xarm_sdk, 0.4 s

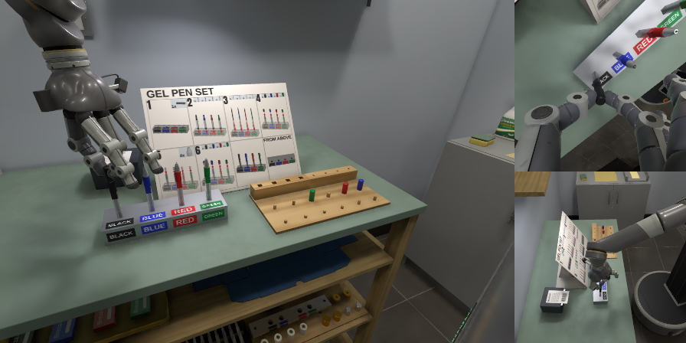R 699 143 160, -9 -7 -99, -87 -49 11, 6, tips 0 -16 176, 30 95 176, 0 13 179, -30 94 176. Camera 169 194 389, 69 -56 -46, -62 -79 3
arm.set_servo_cartesian([699.3, 143.1, 160.3, 173.7, -0.8, -60.5])
arm.set_gripper_position(33)
arm.move_thumb(0.0, -16.3, 175.5)
arm.move_index(30.3, 94.9, 176.5)
arm.move_middle(0.0, 13.0, 179.1)
arm.move_ring(-30.3, 94.0, 176.0)

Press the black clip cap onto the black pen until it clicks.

arm.set_servo_cartesian([698.7, 142.8, 150.5, 173.6, -0.6, -60.6])
arm.set_gripper_position(0)
arm.move_thumb(0.0, 14.4, 159.2)
arm.move_index(30.3, 95.2, 176.4)
arm.move_middle(0.0, -34.7, 147.6)
arm.move_ring(-30.3, 94.1, 175.9)
